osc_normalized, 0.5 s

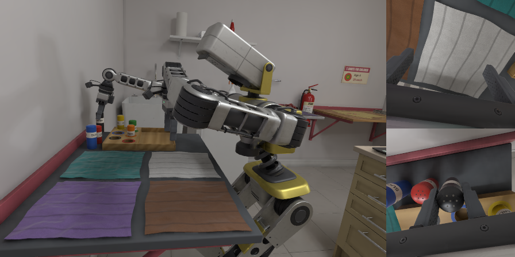R 621 -423 120, 25 -2 -97, -6 -100 0, 35. L 342 -17 149, 0 0 -100, 0 -100 0, 110. Base. Camera 480 744 363, -27 -93 -25, -96 26 6

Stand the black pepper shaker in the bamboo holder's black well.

[-0.321, 0.140, 0.079, 0.000, 0.000, 0.000, 0.45, 0.000, 0.000, 0.000, 0.000, 0.000, 0.000, -1.00, 0.000, 0.000, 0.000]
